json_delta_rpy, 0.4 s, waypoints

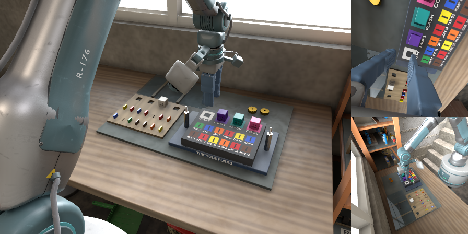R 616 -24 102, 0 0 -100, -100 1 0, 32. Base. Camera -29 -254 559, 71 37 -60, 44 -90 -4

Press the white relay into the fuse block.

{"arm": {"position": {"x": 17.4, "y": 168.7, "z": -18.9}, "rotation": {"roll": -0.3, "pitch": 0.2, "yaw": -0.1}}, "base": {"forward": 0.0, "left": -0.2, "turn_left": 0.0}}
